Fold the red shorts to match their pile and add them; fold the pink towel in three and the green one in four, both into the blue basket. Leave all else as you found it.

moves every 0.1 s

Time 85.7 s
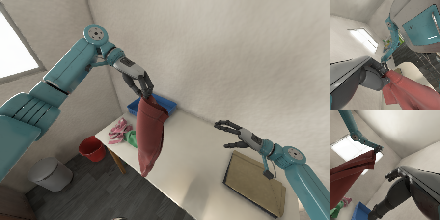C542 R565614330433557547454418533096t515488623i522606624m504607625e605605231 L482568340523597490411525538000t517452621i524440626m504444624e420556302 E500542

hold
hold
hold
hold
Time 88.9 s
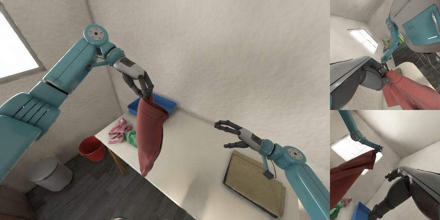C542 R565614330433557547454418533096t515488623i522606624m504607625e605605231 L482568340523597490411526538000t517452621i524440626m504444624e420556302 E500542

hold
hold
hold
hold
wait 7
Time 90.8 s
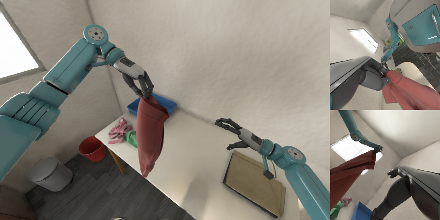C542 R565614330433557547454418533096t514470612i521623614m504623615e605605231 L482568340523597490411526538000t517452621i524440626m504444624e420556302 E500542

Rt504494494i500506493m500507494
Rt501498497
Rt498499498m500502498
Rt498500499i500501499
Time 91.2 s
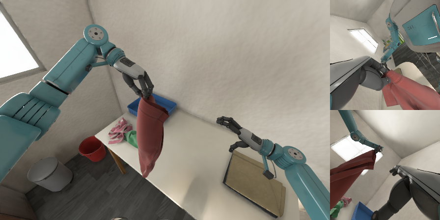C542 R565614330433557547454418533096t516464606i521629607m504630609e605605231 L482568340523597490411526538000t517452621i524440626m504444624e420556302 E500542

hold
hold
hold
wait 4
R492494503493502502500
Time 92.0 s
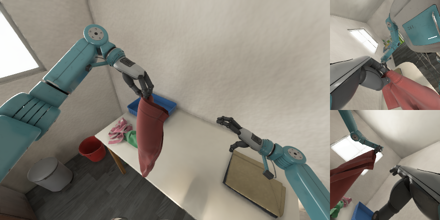C542 R565614330433557547454418533096t515464606i521630607m504630608e605605231 L482568340523597490411526538000t517452621i524440626m504444624e420556302 E500542

R484488506485503504500e514490502
R481485507482504505500
R481485508482504505500
R481485508483504505500
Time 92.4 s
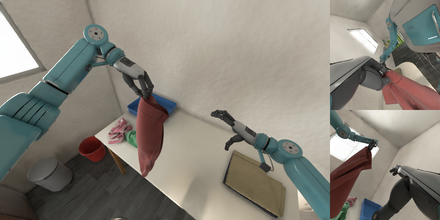C542 R558609332431563537461426554096t515464606i521630607m504630608e611600234 L482568340523597490411525538000t517452621i524440626m504444624e420555302 E500542

R481485508483503505500
R481486508482503505500
R481486508482504505500
R481486508483504506500
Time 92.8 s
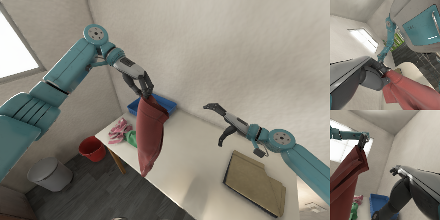C542 R549603335428566523469440574096t515464606i521630607m504630608e619591242 L482568340523597490411525538000t517452621i524440626m504444624e420555302 E500542

R481486508483504506500e514473525
R482486508482504505500e511473526
R482485508482504505500e505480524
R482486508482504506500e499489522
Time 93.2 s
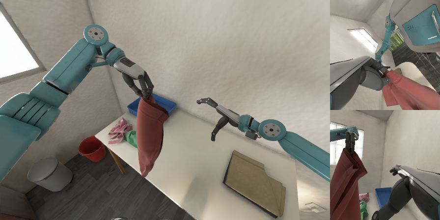C542 R541597338424564511477458588096t515464606i521630607m504630608e623581252 L482568340523597490411525538000t517452621i524440626m504444624e420556302 E500542

R481486507482504506500e494495522
R481486507482504505500
R481486508483505505500
R482486509483505505500
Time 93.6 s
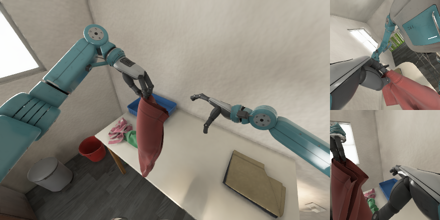C542 R533591341420560500485481597096t515464606i521630607m504630608e620580261 L482568340523597490411525538000t517452621i524440626m504444624e420556302 E500542

R481487508482504505500
R481487507482504505500
R481487508482504505500
R481486507483504505500
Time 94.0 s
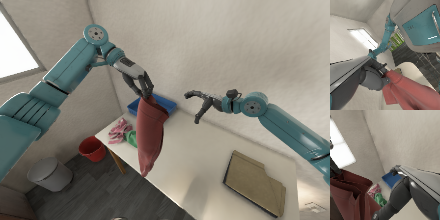C542 R525585344415552490492506599096t515464606i521630607m504630608e613580271 L482568340523597490411525538000t517452621i524440626m504444624e420556302 E500542

R482488507484503505500
R489492504490502503500
hold
hold
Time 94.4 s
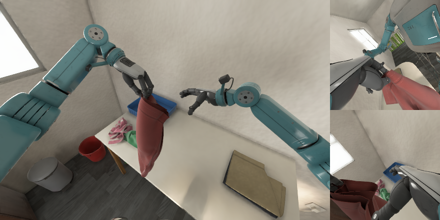C542 R520582346412546485494521598096t515464606i521630607m504630608e609579276 L482568340523597490411525538000t517452621i524440626m504444624e421555301 E500542

hold
R500500500
hold
hold
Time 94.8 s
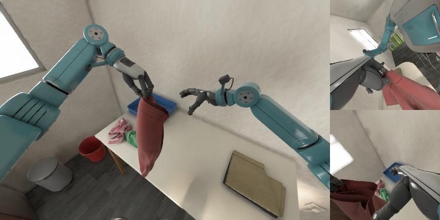C542 R520582346412546485494521598096t515464606i521630607m504630608e609579276 L482568340523597490411526538000t517452621i524440626m504444624e420556301 E500542

hold
hold
hold
hold
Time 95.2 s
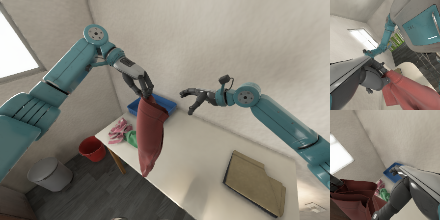C542 R520582346412546485494521598096t515464606i521630607m504630608e609580276 L482568340523597490411526538000t517452621i524440626m504444624e420556302 E500542

hold
hold
hold
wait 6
R488501500t500501501i500499501m500499501
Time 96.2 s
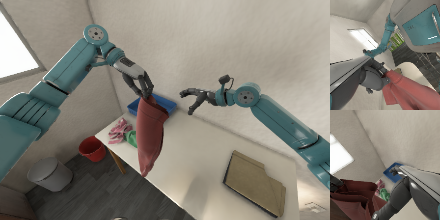C542 R520582346412546485494521598096t515464606i521630607m504630608e609580276 L482568340523597490411525538000t517452621i524440626m504444624e420556302 E500542

R476502499t500502502i500498501
R471503499t500509507i500493504m500496502
R472504499t500503504i500496504m500496504
R475504498t500502503m500496504
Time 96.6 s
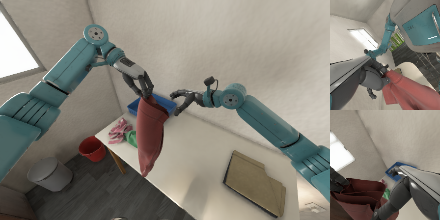C542 R508583346412546485494521598096t515469611i521625611m504626611e602582280 L482568340523597490411525538000t517452621i524440626m504444624e421555301 E500542

R477505497t500500502i500498503m500496504
R479506497t500502502i500496503m500496503
R480508497t500503501m500498501
R480509497t500512506i500490505m500495502
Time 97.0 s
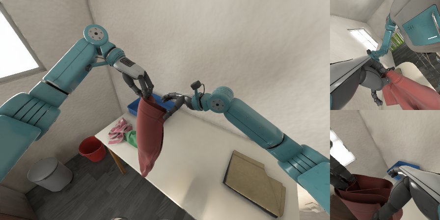C542 R499586345412546485494521598096t515472613i521621614m504622615e596584283 L482568340523597490411525538000t517452621i524440626m504444624e420556302 E500542

R482509497t500503501i500496503m500496503
R486508497i500497502m500497503
R491506498t500497498i500500501m500498503
R496503499t500498499
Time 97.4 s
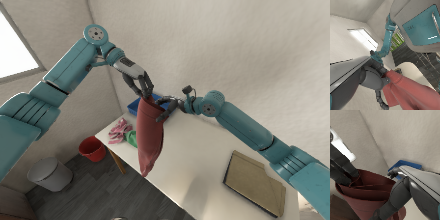C542 R494589344412546485494521598096t515475615i521617617m504618618e592587283 L482568340523597490411525538000t517452621i524440626m504444624e420556302 E500542

Rt499500500
Rt500503502m500499500
Rt500506503i500495502m500496501
Rt500501501i500498501m500497502
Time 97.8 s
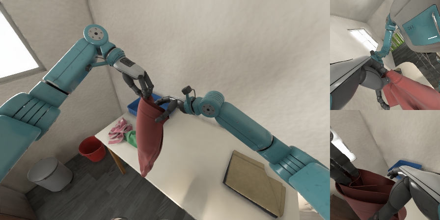C542 R494589344412546485494521598096t515478617i521614619m504615619e591587283 L482568340523597490411525538000t517452621i524440626m504444624e420556302 E500542

Rt500504502i500497502m500497502
Rt500503502m500498502
Rt500512505i500494503m500496501
Rt500499500i500500501m500499501
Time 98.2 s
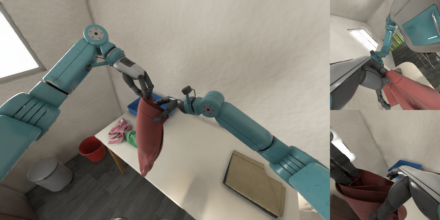C542 R494589344412546485494521598096t515485620i521610621m504612621e591587283 L482568340523597490411525538000t517452621i524440626m504444624e420556302 E500542

Rt500501500i500499500m500499500
Rt500511502i500492502m500495501
Rt500501501i500498501m500498501
Rt500499501m500498502
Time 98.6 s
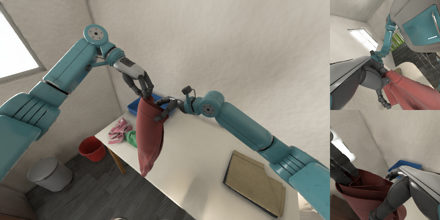C542 R494589344412546485494521598096t515487621i521608622m504609623e591587283 L482568340523597490411525538000t517452621i524440626m504444624e420556302 E500542

Ri500502500
Rt500511503i500494502m500496501
Rt501523504i500486503m500492501
Rt501536503i500478504m500488501
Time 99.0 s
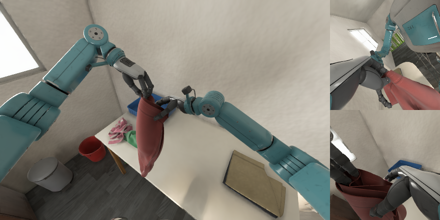C542 R494589344412546485494521598086t515501625i521599625m504603624e591587283 L482568340523597490411525538000t517452621i524440626m504444624e420556302 E500542

Rt502541499i500469503m500477501
Rt501529496i500477500m500481500
Rt501513497i500488499
Rt500494500i500503500m500499500
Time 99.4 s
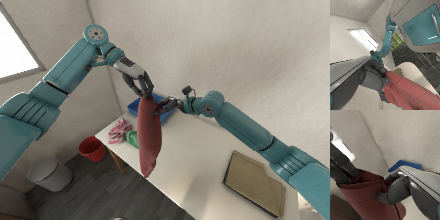C542 R494589344412546485494521598030t517533623i521573626m504583624e591587283 L482568340523597490411525538000t517452621i524440626m504444624e420556302 E500542

Rt499475503i500516501m500509501
Rt498466502i500522500m500513501
Rt499473500i500517499m500511500
hold
